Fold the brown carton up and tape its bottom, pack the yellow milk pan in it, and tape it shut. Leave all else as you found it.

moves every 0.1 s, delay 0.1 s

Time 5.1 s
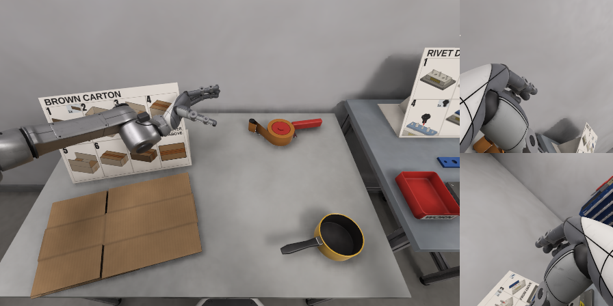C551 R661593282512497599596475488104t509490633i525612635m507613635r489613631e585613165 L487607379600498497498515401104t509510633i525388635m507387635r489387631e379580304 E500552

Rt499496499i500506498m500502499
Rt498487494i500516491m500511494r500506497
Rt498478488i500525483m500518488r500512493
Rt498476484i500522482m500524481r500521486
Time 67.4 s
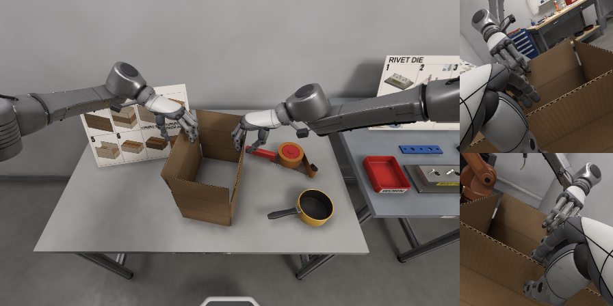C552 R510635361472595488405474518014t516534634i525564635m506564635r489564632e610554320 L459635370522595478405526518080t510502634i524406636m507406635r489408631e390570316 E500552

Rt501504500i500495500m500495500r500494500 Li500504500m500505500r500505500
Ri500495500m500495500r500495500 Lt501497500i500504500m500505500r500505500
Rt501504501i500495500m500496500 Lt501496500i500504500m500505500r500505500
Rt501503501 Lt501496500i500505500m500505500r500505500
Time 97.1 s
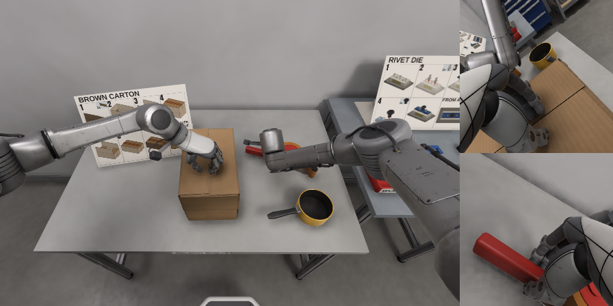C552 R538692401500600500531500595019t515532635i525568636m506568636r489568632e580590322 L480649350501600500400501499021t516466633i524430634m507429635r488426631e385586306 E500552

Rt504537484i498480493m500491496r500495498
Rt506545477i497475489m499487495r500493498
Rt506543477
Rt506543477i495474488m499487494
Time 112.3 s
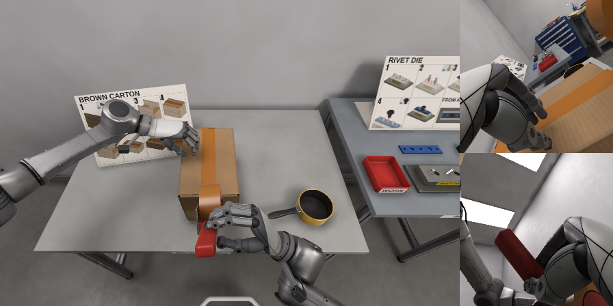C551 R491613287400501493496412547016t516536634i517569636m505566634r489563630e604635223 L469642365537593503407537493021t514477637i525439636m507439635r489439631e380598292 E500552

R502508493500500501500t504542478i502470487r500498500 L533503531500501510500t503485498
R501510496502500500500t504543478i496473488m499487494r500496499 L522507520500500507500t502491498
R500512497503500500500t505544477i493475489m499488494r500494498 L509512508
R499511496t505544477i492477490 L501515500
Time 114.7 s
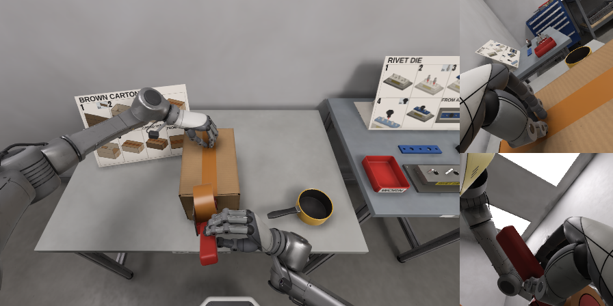C551 R489626291400500492497405530017t516536633i521571636m506566635r488560630e598638231 L479649377526596502404526493003t517458634i525439636m507439635r489439631e395595309 E500552

R508477495488501500500t500541479i499467486r501495498
R512472486490500500500t500542479i498469487m500489495
R515469479491500500500t501543478i497472488 Lt497516504
R524472485493501500500t501543478i497474489
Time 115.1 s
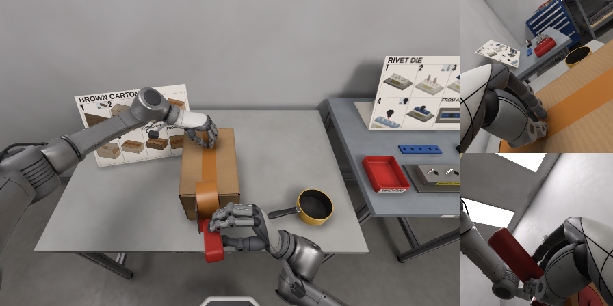C551 R492617290400500493496411546016t516534634i525568636m506565635r489561630e603635225 L479649377526596502404526493003t517458634i525439636m507439635r489439631e395595309 E500552

R536477498494501500500t501543478i498472488r500494497 Lt497516503
R544481508494500500500t501543478
R547483512494500501500t501543479i497474489m499491496r500493497
R535487509496500501500t501543479
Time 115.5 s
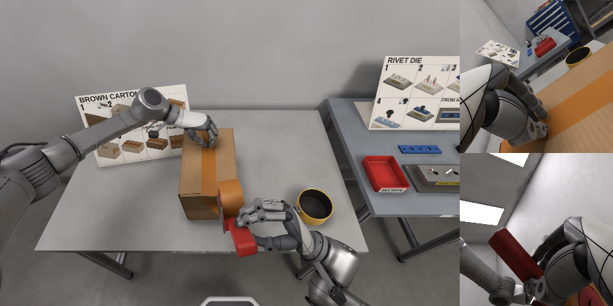C551 R506608288400501493495417556016t516534634i525568636m507565635r489561630e616626218 L479648377526596502404526493005t517460635i525439636m507439635r489439631e395595309 E500552

R516493504t501543478
Rt501543478
Rt501543478
Rt501543478
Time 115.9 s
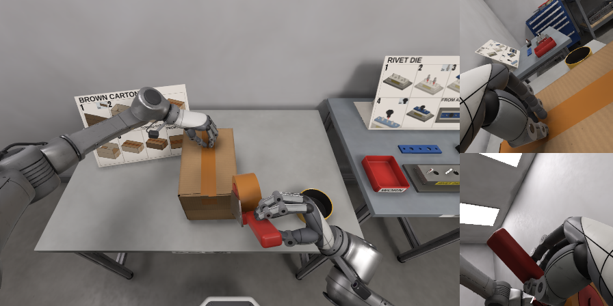C551 R515604290400500493495420560016t516534634i526568636m506565635r489561630e622621217 L479648377526597502404526493005t517460635i525439636m507439635r489439631e395595309 E500552

R499499500500500501500t501543478
R497501499501500501500t501543478r500492496
R485510495506500501500t501543478
R473518492511500501500t501543478 Lt498514502
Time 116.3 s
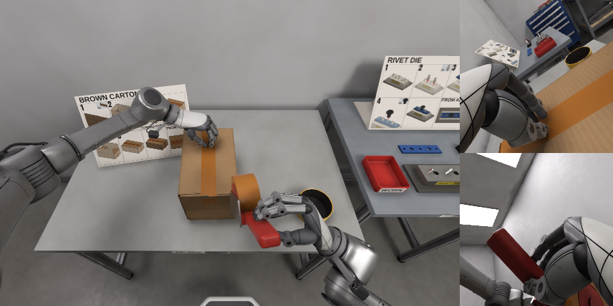C551 R515605290400500493496420560016t516534634i526568636m506565635r489561630e621621217 L479648377526597502404526493005t517460635i525439636m507439635r489439631e395595309 E500552

R466521490513500501500t501543478r500493497e471523507 Lt498513502
R466522490514499500500t501543478e471522508
R467523490514499500500t501543478e472519509
R470520491512499501500t501543478e476516510 Le503507497
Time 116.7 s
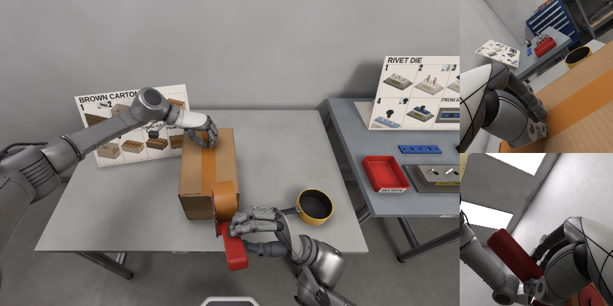C551 R501615286400500493497411545016t516534634i526568636m506565634r489561630e610630219 L479648377526597502404526493004t517460634i525439636m507439635r489439631e395595309 E500552

R482512494508500501500t501543478
Rt501543478 Lt498513502
Rt501543478
Rt501543479m500492497r500492496
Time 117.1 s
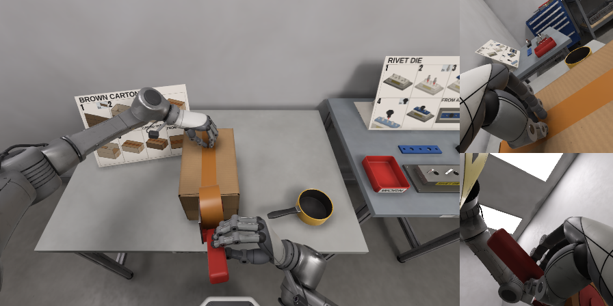C551 R494619284400499493498407537016t516534634i526568636m506565634r489561630e603635221 L479649377526597502404526493004t517460634i525439636m507439635r489439631e396596308 E500552

R500499500t501543479
Rt501543479 Lt498512503
R499499500t501543479r500493497
R499500500t501543479
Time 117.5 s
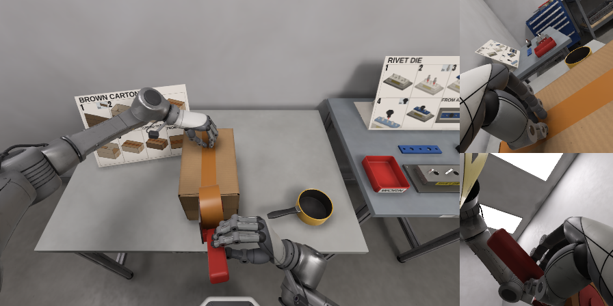C551 R494619284400500493498407537016t516534634i526568636m507565635r489561630e603634221 L479649377526597502404526493005t517460634i525439636m507439635r489439631e395596308 E500552

Rt501543479i495474489 Lt498511503
R500499500t501543479r500492496
Rt501543479
Rt501543479i498472488r500494497
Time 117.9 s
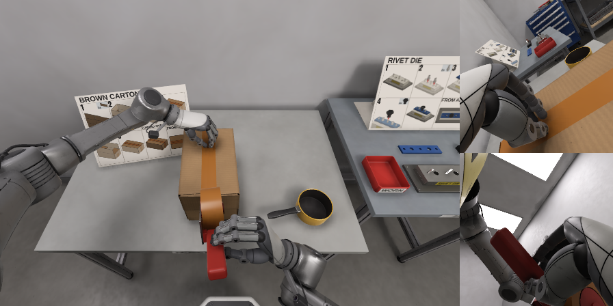C551 R494619284400500493498407537017t516534634i523569636m506565635r489559629e603635221 L479648377526597502404526493004t517459634i525439636m507439635r489439631e395596308 E500552

R499502503503500500500t501543479i499471488m500493497
R497506508506500500500t501543479i498472488
R497506510510500500500t501543478i496474489
R497504508513500501500t501543478i501471487r500495498
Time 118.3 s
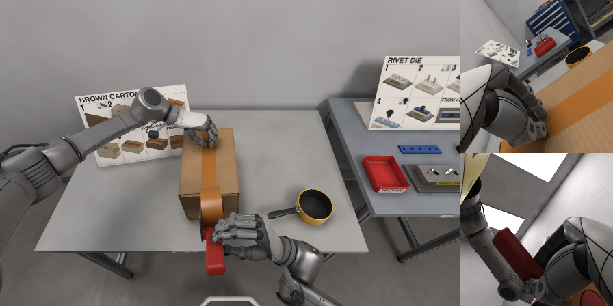C551 R493621286400500493498406533017t516534634i518569636m506565634r489558628e602635223 L479648377526597502404526493004t517459634i525439636m507439635r489439631e395596309 E500552

R498502504516500501500t501543479i502468486r500498499
R499501501518500501500t501543479i498471488
R500499501519500501500t501543479i499470487
R500499502520500501500t501543479i498471488 Lt498512502
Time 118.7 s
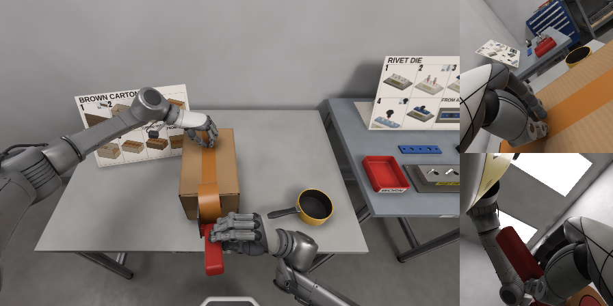C551 R493622287400500493499401513018t516534634i523571637m507565635r489558628e601637230 L479648377526597502404526493004t517459634i525439636m507439635r489439631e395596309 E500552

R500497502517500501500t501543479i499469487
R500493502t500541479i502466485m500491496
R500491501t500540480i503465486m501490496r500498499
R500490501t499539480i501465486
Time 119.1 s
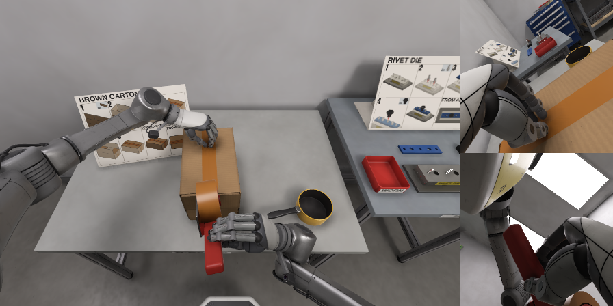C551 R493621287400500493500400500018t516536634i520575637m506567635r489558628e600637234 L479648377526596502404526493004t517459634i525439636m507439635r489439631e395596308 E500552

Rt499539480
R500500501503500500500t499539480
R499505501501500500500t498539481m500489495
R499507502500501500500t498538481
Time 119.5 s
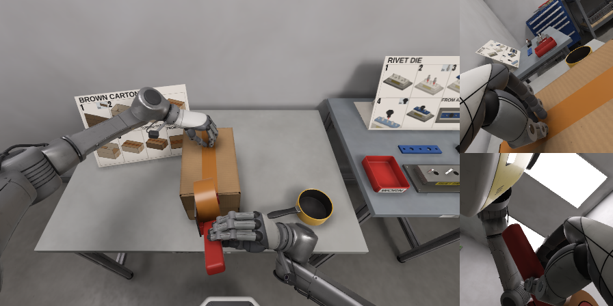C551 R493620287400500492499400503018t516537633i521574637m506567636r489559628e601637234 L479648378526596502404526493005t517460634i525439636m507439635r489439631e395596309 E500552

R500502504497501500500t498539481
R500494507492500500500t498539481
R500489509488500500500t498539481
R500488509487500499500t497539481i499464484
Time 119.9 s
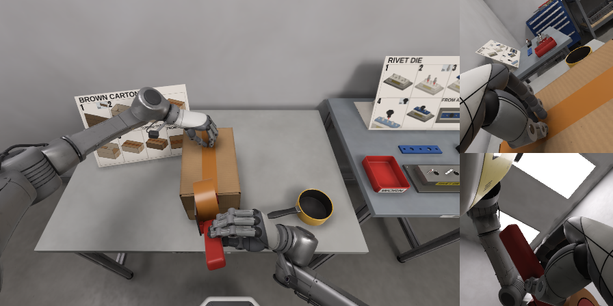C551 R492620289400500492499401516018t516536634i522573637m506567636r489559629e601637232 L479648377526596502404526493004t517460634i525439636m507439635r489439631e395596308 E500552

R503485503488501499500t497539480i498465485r500496498 Lt498511503
R509481494489501500500t498540480
R515478487490501500500t498542479i497469487m499491496
R520478485491500500500t498543479i495475489m499493497 Lt498511502
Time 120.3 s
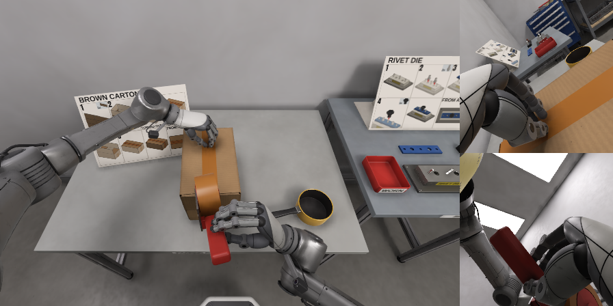C551 R495613289400500493497407536017t516533634i527567636m507564634r489561629e604635228 L479648377526596502404526493004t517459635i525439636m507439635r489439631e395596308 E500552

R527481491492500500500t498544479i495477491m500494498
R536485501493500501500t499544479i496475490
R541488508495500501500t498543479i497472488r500497499e526481490
R542490510495500501500t499544479i494476490r500495498 Lt498511502
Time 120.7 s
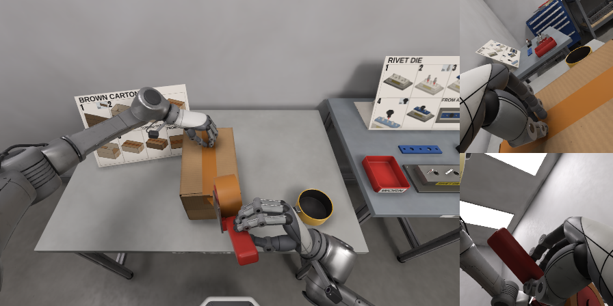C551 R508606287400500492496412548017t516533634i529567636m507565635r489561629e615627220 L479648377526596502404526493004t517459634i525439636m507439635r489439631e395596308 E500552

R531492508497500501500t499544479i492480492
R514496503499501501500t499544478 Lt498511502
Rt499543479i495474489
R498499500t499543479i495473488
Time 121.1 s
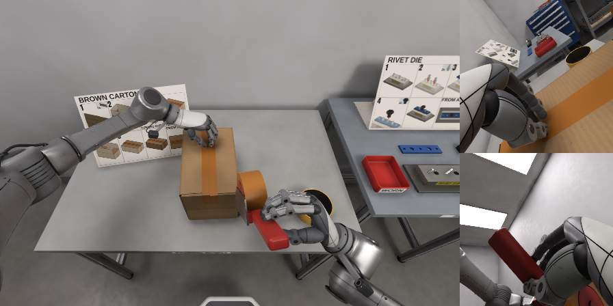C551 R518604290400500493496415552017t516534634i526569636m507565635r488560629e622621217 L479648377526597502404526493005t517460634i525439636m507439635r489439631e395596308 E500552

Rt499543479i494474489
R499499500501499500500t499543479
R505498500499499500500t499543479i499469486
R523496506495499500500t499543479i498470487
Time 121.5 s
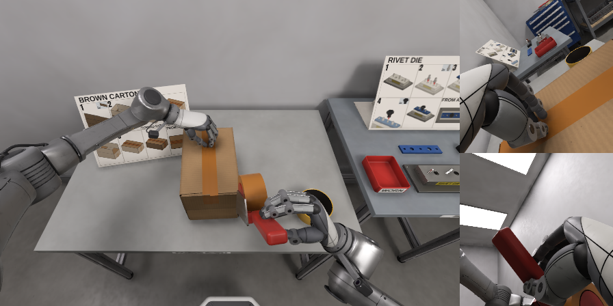C551 R518604290400500492496415552017t516534634i524569636m507565635r488559628e622621218 L479648377526597502404526493004t517459634i525439636m507439635r489439631e395596308 E500552

R540494514491499500500t499543479i496472488m499493497
R545493522490499499500t499543479i495474489
R540494530490499499500t499543479
R531495539490500500500t499543479i495474489 Lt498510502
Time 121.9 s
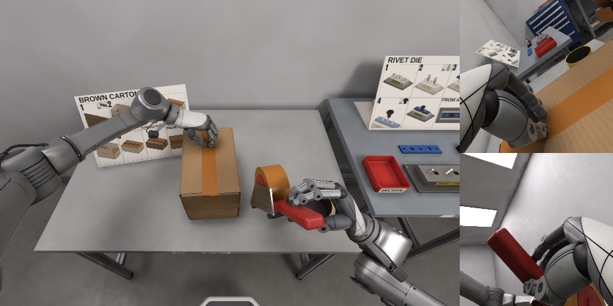C551 R533602297400500491494423563017t516534634i522569636m506565635r488560629e631612218 L479648377526597502404526493005t517460634i525439636m507439635r489439631e395596308 E500552

R525494546491500500500t499543479i502467485r500498499
R522494549491500499500t499543479
R521495550491501499500t498543479i500469486
R521495550491501499500t498543479i499471487 Lt498509502
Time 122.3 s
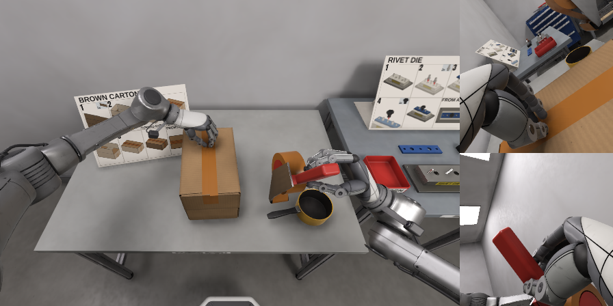C551 R545600317401500490492433574017t516533634i523569636m506565635r488559628e638605230 L479648377526597502404526493004t517460634i525439636m507439635r489439631e395596308 E500552

R522495550491501500500t498543479
R522495551491501499500t498543479e504489536
R522495550490501499500t498543479i500469486e503488535
R523498548490502499500t498543479e502488532
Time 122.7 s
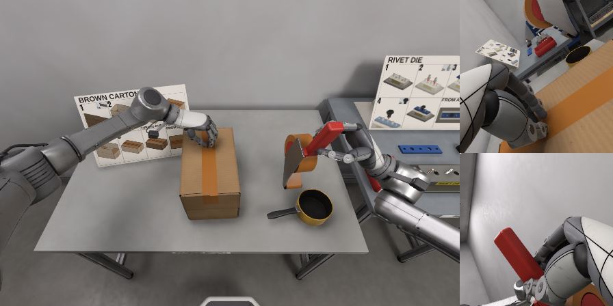C551 R554599338401500490492445583017t516534634i520569636m506565635r488559628e641600245 L479649377526597502404526493004t517460634i525439636m507439635r489439631e395596308 E500552

R524504545490504499500t498543479i499470487e501490527
R527512540490508499500t498543479i496474489e500494518
R531518536490510499500t498543479i495476490e499498511
R532523533489511499500t498543479e497502508 Lt498509503
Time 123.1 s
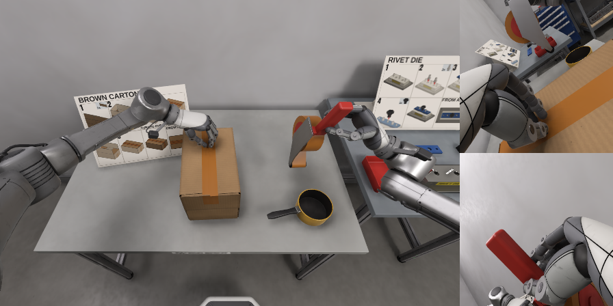C552 R565602356400500497497458591017t516534634i523568636m506565635r488561629e642595255 L479648377526597502404526493004t517459634i525439636m507439635r489439631e395596307 E500552

R533525532489512498500t497543479i499470486e497503507
R532526531489512498500t497543479i497473488e496503508
R532526531489512498500t497543479i495475490e495503510
R532525532489512499500t498543479i492481493e494503512
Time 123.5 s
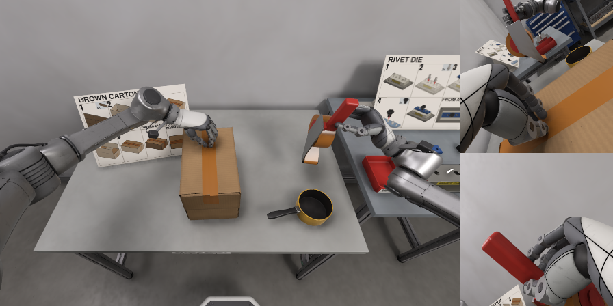C552 R579614371401503512511474596016t516532634i533564634m506565635r488564630e641596259 L479648377526597502404526493003t517459635i525439636m507439635r489439631e394596308 E500552

R529526531489512498500t498545478i490487495r500491496e494503514
R520528527490511495500t498544479i493479491r500493497e493504515
R506530523492508492500t498542479i495475489e491506515 Lt498511501
R488535517493505488500t498541480i495473488e489509515
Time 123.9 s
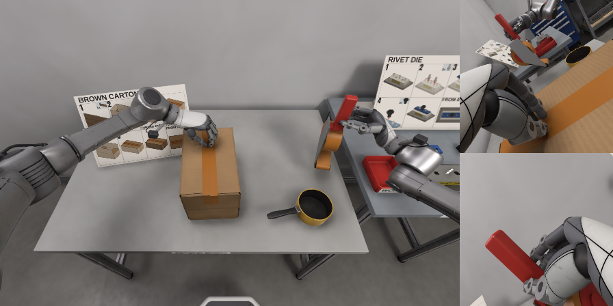C552 R590626384404510526525487596016t516535634i527568636m506566635r488563629e638597264 L479648377526597502404526493003t517459635i525439636m507439635r489439631e394596308 E500552

R474537512494502484500t498541480i494474489e487511515
R465536510495501482500t498542480i492478491e486511515
R464532510495501481500t498542480i493476490e486509516
R463525509495501481500t498541480i495474489e488506518
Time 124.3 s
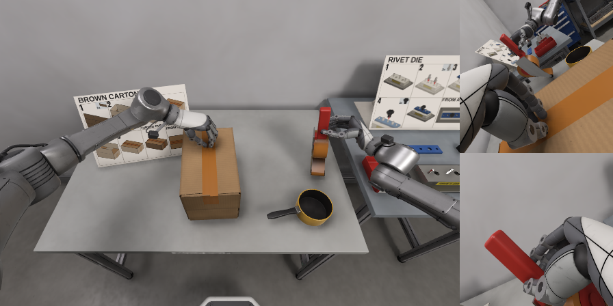C552 R580643389410533527525490596016t516534634i526568636m506566635r488563629e634601269 L479648377526597502404526493004t517459634i525439636m507439635r489439631e395596307 E500552

R464518509495500481500t498541480i496473488r501493497e490500521
R466515509494500481500t498541480i496472488e491496524
R466515509494500481500t498541480i495472488e489494528
R468518508495501481500t498541480i494473488e487493530
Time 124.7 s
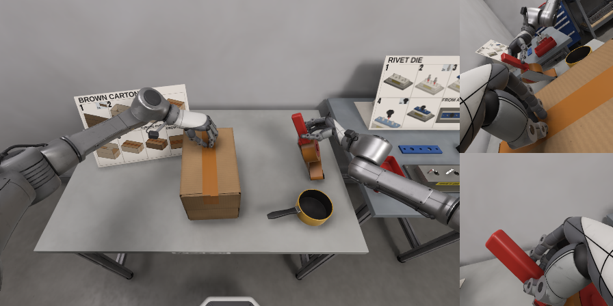C552 R566652394422558523523492597016t516535634i526569636m506566635r488563629e629601277 L479649377526597502404526493004t517459634i525439636m507439635r489439631e395596308 E500552

R469518508496500481500t497541480i497471487e484492532 Lt498511503
R470518508495500482500t497540480i499470486m500491496e480494533
R470520508495500482500t497540481i501469486e477494535
R472522507495500481500t497540480e473495535 Lt498510503
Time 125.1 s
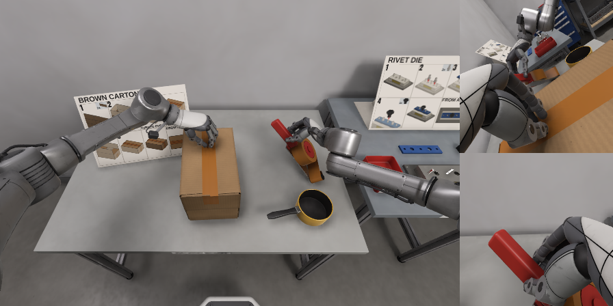C552 R555660397438576519522493597016t516535634i521569636m506566635r488562629e623598289 L479648377526597502404526493004t517459634i525439636m507439635r489439631e395596307 E500552

R475523507495500481500t497541480i495473488m500492496e470497533
R478524506495500483500t497541480i494475488e467500530
R481524505496500484500t497541480i494475489e466503527
R483524504496499485500t497541480i496473488e466504523
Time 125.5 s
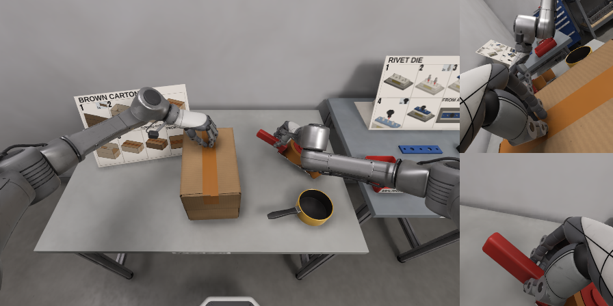C552 R545673400463592511520496598016t516535634i522568636m506566635r489564629e612597302 L479648377526596502404526493003t517458635i525439636m507439635r489439631e395596307 E500552

R484525504496500485500t497541481i500471487e463506521 Lt498512502
R486525504496500485500t497541480i498472487e460507519
R487525503496500485500t497541480e459508516 Lt498512502
R489526502497500485500t497541480i496474488 Lt498512502
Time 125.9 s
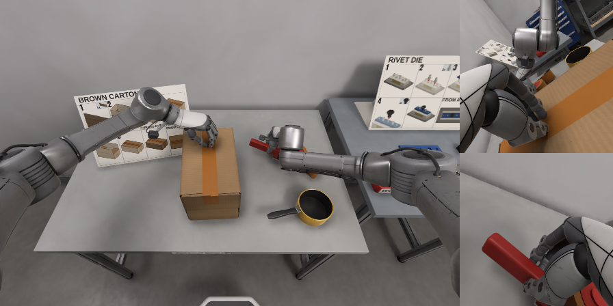C552 R540685401484599504519499598016t516534634i527567636m506566635r489564630e598598311 L479648377526597502404526493003t517459634i525439636m507439635r489439631e395596307 E500552

R491525501496500486500t498530488i495483493m500494497r500494497
R495514501t499510498i496495499m500498500r500498499 Lt498513502
R498504500t500501500i497503501m500501501r500499500
R501502498500500500500i499503501m500502501r500501500
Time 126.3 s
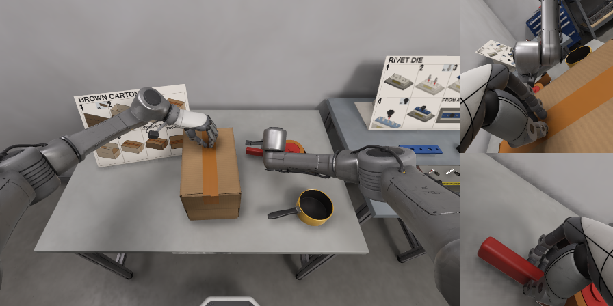C552 R538692402500600500519500598018t515531635i528565635m507565635r489565629e583601315 L480648377526596502404526493004t517459634i525439636m507439635r489439631e395596307 E500552

Rt500501499i500503500m500502500r500501500
R501502498i500502500m500502500r500501500
Rt500499499i500504500m500504500r500503500
Rt499495499i499506500m500507500r500508501
